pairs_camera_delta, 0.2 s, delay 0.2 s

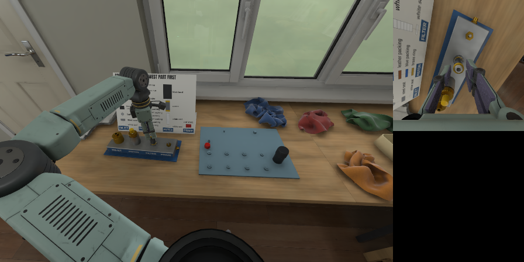R -203 5 677, 0 72 70, 27 67 -69, 32. Base. Camera 1319, 0 -72 -69

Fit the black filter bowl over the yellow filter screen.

position x=+69 y=-17 z=-29 rotation rx=-0.4 ry=-0.5 rz=-0.5 grip=+26
